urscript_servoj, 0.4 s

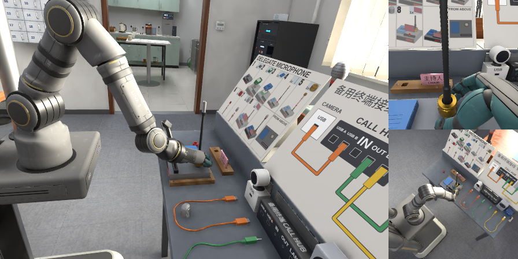R joints 27 27 5 127 -62 -36 86, 503 -31 857, 27 64 -72, 92 -39 -1, 41, tips 13 13 105, 20 66 106, 5 66 105. Torso joints 508. Base. Camera 331 -649 1266, 22 88 -42, 98 -20 8
servoj([0.4702, 0.4656, 0.0897, 2.2188, -1.0872, -0.6329, 1.4931])
rq_move(125)
set_thumb([0.013, 0.013, 0.105])
set_index([0.020, 0.066, 0.106])
set_middle([0.005, 0.066, 0.105])
set_torso([0.508])
set_base([0.000, 0.000, 0.0000])

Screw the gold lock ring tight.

servoj([0.4898, 0.8334, 0.0390, 1.5307, -2.0850, -1.1776, 1.8975])
rq_move(124)
set_thumb([0.013, 0.012, 0.105])
set_base([0.000, 0.000, -0.0001])
